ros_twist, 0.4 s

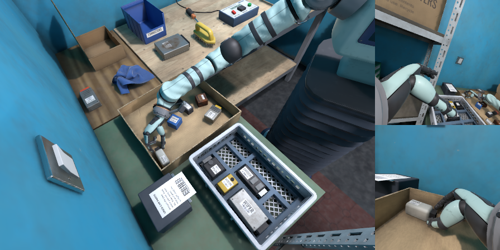R 577 -513 928, 50 47 -73, 85 -43 31, 15, tips 13 20 105, 13 59 105, 5 36 62. L 489 73 1205, -17 -91 -37, -95 25 -18, 81, tips 13 10 103, 18 -89 104, 3 -89 105. Base. Camera 740 -234 1525, -42 -33 -84, -52 85 -7

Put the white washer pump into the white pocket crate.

right_twist: {linear: {x: 0.000, y: 0.000, z: 0.000}, angular: {x: 0.00, y: 0.00, z: 0.00}}
right_gripper: {position: 0.006}
right_thumb: {thumb_x: -0.001, thumb_y: 0.018, thumb_z: 0.001}
right_index: {index_x: -0.001, index_y: -0.012, index_z: 0.000}
right_middle: {middle_x: 0.000, middle_y: 0.000, middle_z: 0.000}
left_twist: {linear: {x: 0.000, y: 0.000, z: 0.000}, angular: {x: 0.00, y: 0.00, z: 0.00}}
left_gripper: {position: 0.081}
left_thumb: {thumb_x: 0.000, thumb_y: 0.000, thumb_z: 0.000}
left_index: {index_x: 0.000, index_y: 0.000, index_z: 0.000}
left_middle: {middle_x: 0.000, middle_y: 0.000, middle_z: 0.000}
cmd_vel: {linear: {x: 0.000, y: 0.000}, angular: {z: 0.000}}
